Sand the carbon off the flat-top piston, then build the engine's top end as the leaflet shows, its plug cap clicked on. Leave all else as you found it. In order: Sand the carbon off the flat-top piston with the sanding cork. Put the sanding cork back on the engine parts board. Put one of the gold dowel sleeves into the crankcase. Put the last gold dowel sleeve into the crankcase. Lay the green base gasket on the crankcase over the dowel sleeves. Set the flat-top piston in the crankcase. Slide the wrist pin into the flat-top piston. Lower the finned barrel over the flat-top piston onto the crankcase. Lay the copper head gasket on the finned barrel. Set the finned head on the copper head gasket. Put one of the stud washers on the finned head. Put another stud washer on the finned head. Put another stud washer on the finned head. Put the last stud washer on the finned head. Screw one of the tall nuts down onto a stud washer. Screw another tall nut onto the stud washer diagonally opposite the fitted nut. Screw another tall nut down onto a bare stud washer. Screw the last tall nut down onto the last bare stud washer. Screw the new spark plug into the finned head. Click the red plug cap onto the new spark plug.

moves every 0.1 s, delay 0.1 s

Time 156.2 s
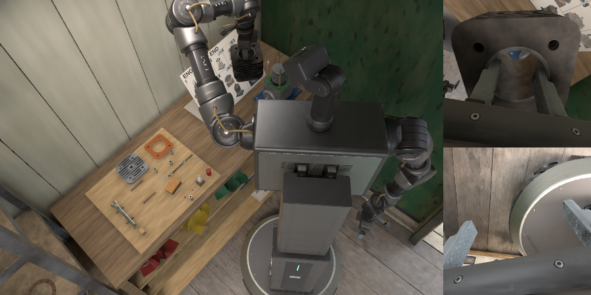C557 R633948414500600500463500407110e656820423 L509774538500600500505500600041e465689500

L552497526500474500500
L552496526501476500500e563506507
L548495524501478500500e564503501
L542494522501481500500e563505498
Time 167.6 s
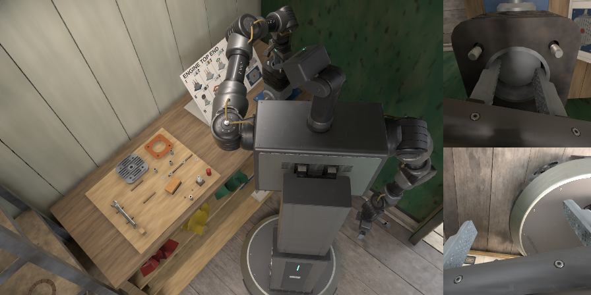C557 R633948413500600500463500407110e657820423 L540816558500600500452500588041e502722513

hold
hold
L500500498
L499500498
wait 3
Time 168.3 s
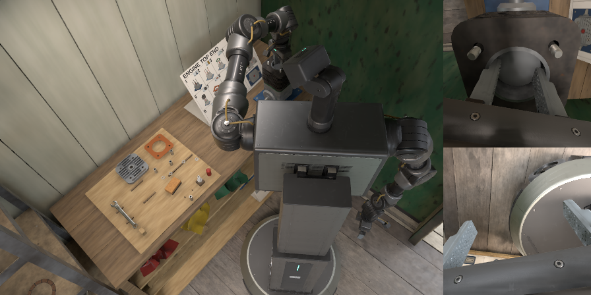C557 R633948413500600500463500407110e657820423 L540816558500600499452501587041e502723513

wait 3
L499497497
L499493497
L499492497
L499491497
hold
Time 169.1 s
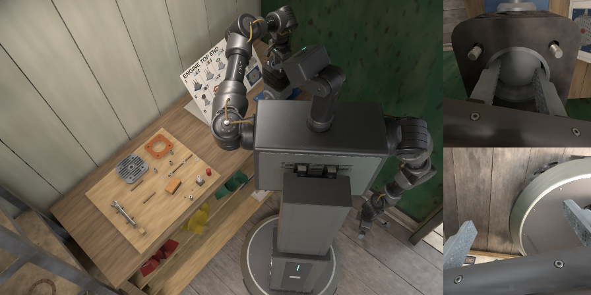C557 R633948414500600500463500407110e657820423 L540816558500600500452500588041e501722513

L499492497
L499493497
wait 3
L500494497
hold
L499493498
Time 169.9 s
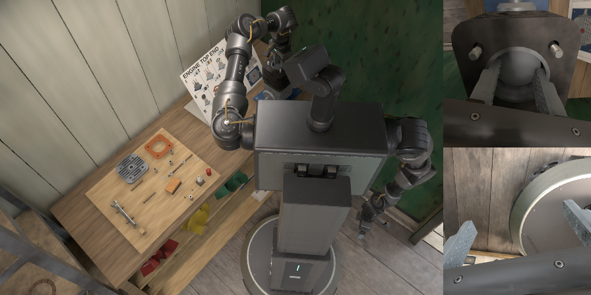C557 R633948413500600500463500407110e657820423 L540816558500600500452500588041e502722513

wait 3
L498493498
L498493497
hold
hold
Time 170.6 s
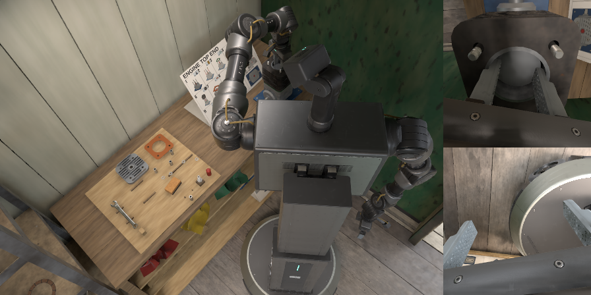C557 R633948413500600500463500407110e657820423 L540816558500600500452500588041e501722513

L499493496
hold
L500493497
hold
L500493498
hold
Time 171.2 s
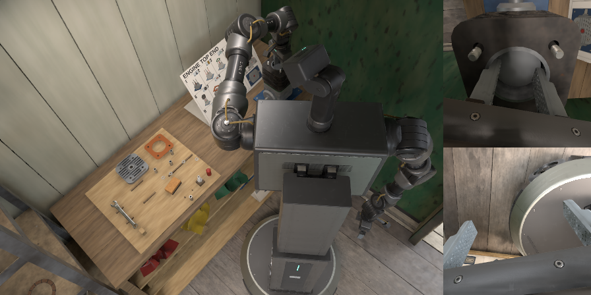C557 R633948413500600500463500407110e657820423 L540816558500600500452500588041e502722513

L499493499
hold
hold
L498493498
L499494498
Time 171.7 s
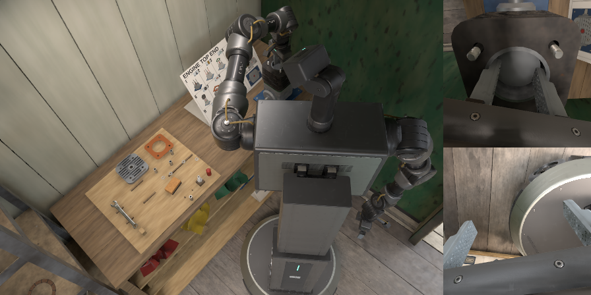C557 R633948413500600500463500407110e657820423 L540816558500600500452500588041e502723513

L500495498
L499497498
L499497498
hold
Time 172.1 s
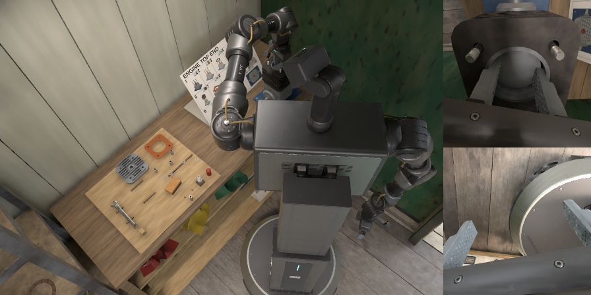C557 R633948413500600500463500407110e657820423 L540817558500600500452500588041e502724513

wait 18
L499494498
hold
hold
hold
hold
hold
hold
hold
hold
hold
hold
hold
hold
hold
hold
L499494498500500500490
hold
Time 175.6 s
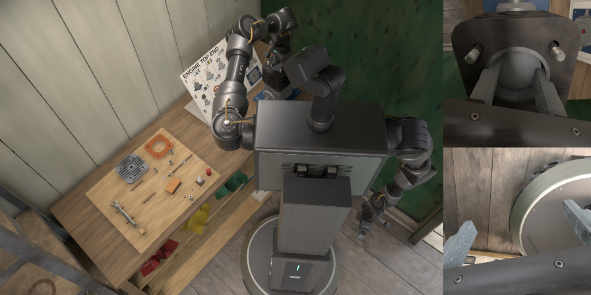C557 R633948413500600500463500407110e657820423 L540817558500600500452500588041e502724513

hold
hold
R500500500 L501501500
L501492500
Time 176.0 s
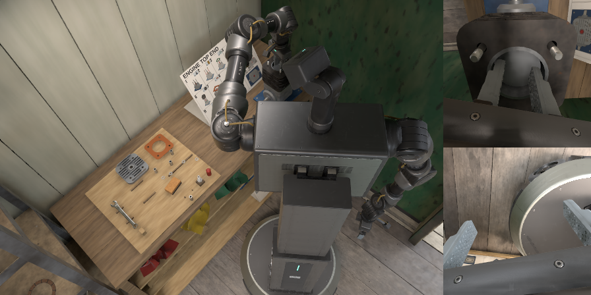C557 R633948413500600500464500407110e656820423 L540816557500600500452500587031e502723513

L500480499
L495465497
L489456494500499500500
L472466487500498500500e463469497
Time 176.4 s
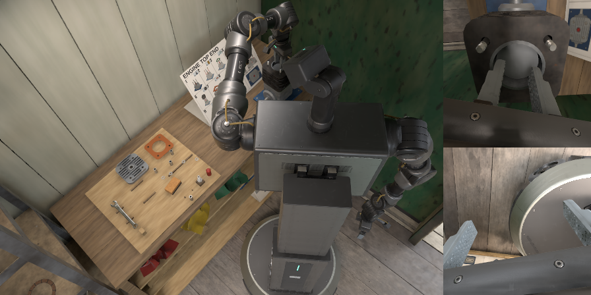C557 R633949413500600500463500407110e656820423 L540808557500600500452500587031e500718513

L453486480500497500500e443478499
L442503476e434490499
L440510475499497500500e435498496
L442515475499497500500e439503493
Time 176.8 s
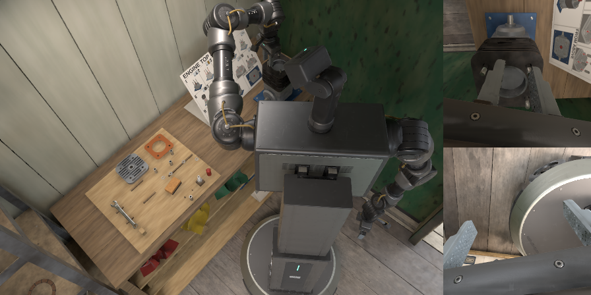C557 R633949413500600500463500407110e657820423 L521801548500600501449499586031e473708510

L445515475500497500500e442505490
L445517475500497500500e445508488
L445517476499497500500e447509485
L443518476499496500500e448511482
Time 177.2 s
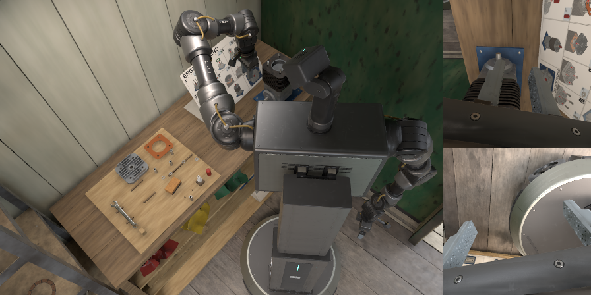C557 R633948413500600500463500407110e657820423 L498807537500600501445499583031e450711504

L442519475500496500500e446519478
L444518476500497501500e446522475
L444518476500497501500e451519472
L444518476500496500500
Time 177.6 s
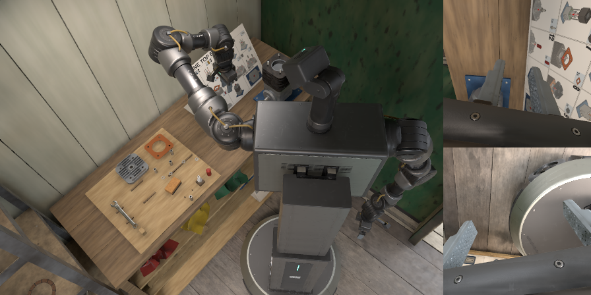C557 R633948413500600500463500407110e657820423 L475815526500600501441500581031e429719493

L445519475500496500500e454521464
L444518475499496500500e455524460
L444518476499497500500e459520458
L443518476500497501500e462519455
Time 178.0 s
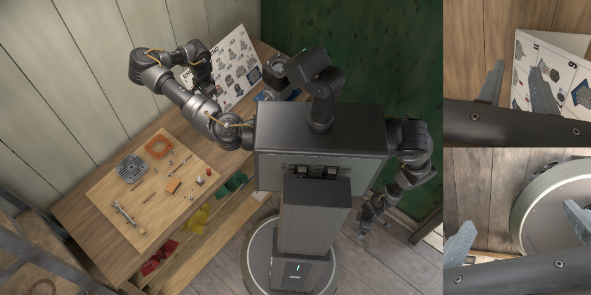C557 R633948413500600500463500407110e657820423 L453823515500600500436500577031e411727476

L445518476501496501500e467520454
L445519475500496501500
L445519476500497500500
L445520477500497500500
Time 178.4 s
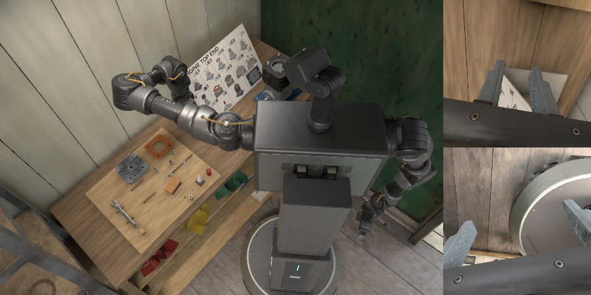C557 R633948413500600500463500407110e656820423 L431830504500600500433500574031e399735457

L445521476500497500500
L446524476500497501500
L448526477500497501500
L455528481500497501500
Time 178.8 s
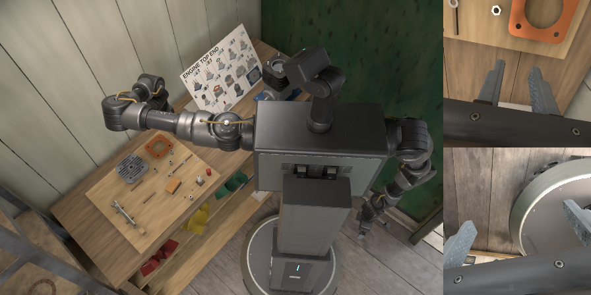C557 R633948413500600500463500407110e656820423 L409840494500600500430500571031e395739443

L465529485
L478526491500499500500
L490520496
L497512499
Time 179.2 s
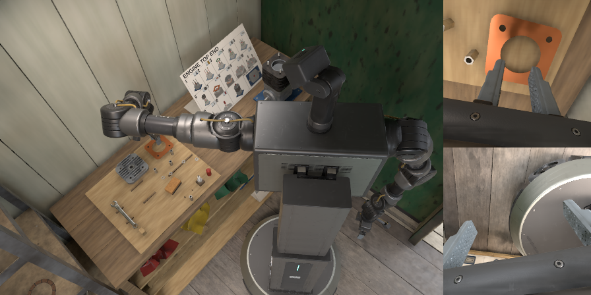C557 R633948413500600500463500407110e656820423 L396851488500600500428500569031e395741442

hold
hold
hold
hold
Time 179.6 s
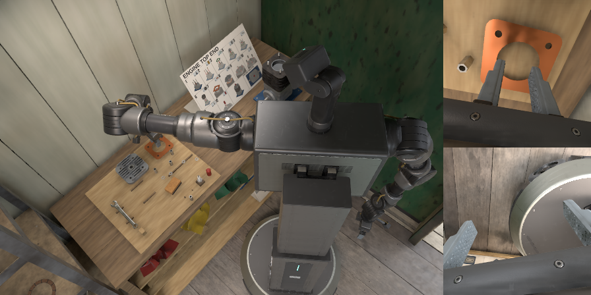C557 R633948413500600500463500407110e656820423 L396853488500600500428500569031e395741443

hold
L501500501
hold
hold
hold
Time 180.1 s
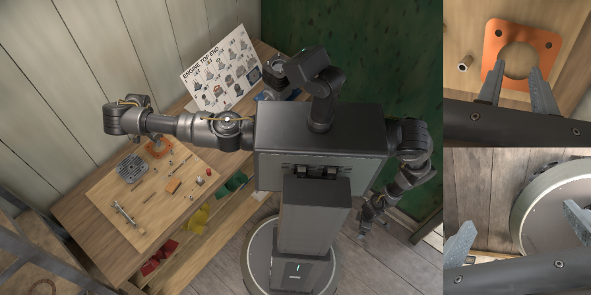C557 R633948413500600500463500407110e656820423 L396853488500600500428500569031e395741443

L501503501500500500540
L501505501500500500540
L501506502500500500540e502504503
L500506502501500500540e501505502
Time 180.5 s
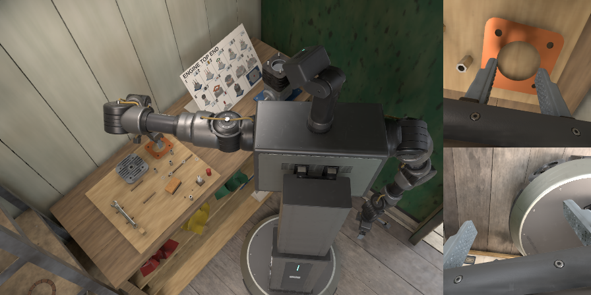C557 R633948413500600500463500407110e656820423 L396854488500600500428500569055e395741444

L500507502501500500540e501504503
L501507502500500500533e502503506
L501507502e503504505
L501507501
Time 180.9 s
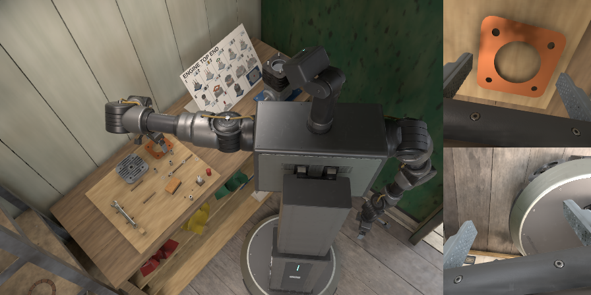C557 R633948413500600500463500407110e657820423 L396858489500600500428500570110e396743446

L500507500
L500507501
L500507501
L501507501
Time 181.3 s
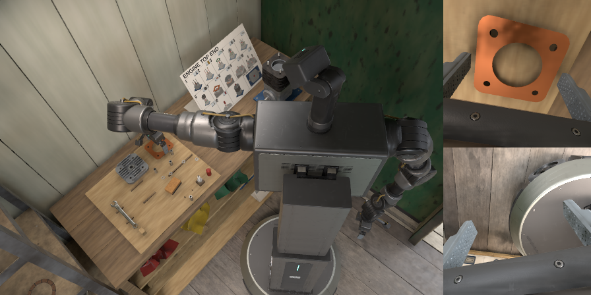C557 R633948413500600500463500407110e656820423 L396861490500600500428500569110e397745448

L500508500
L500508500
L500506500
hold
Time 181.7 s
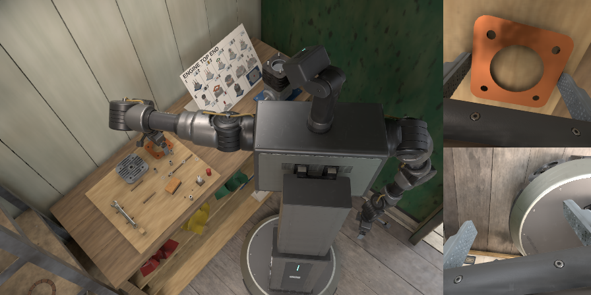C557 R633948413500600500463500407110e656820423 L396864490500600500428500569110e397746450

hold
hold
L500499499501501500494
hold
L500500500500500500500
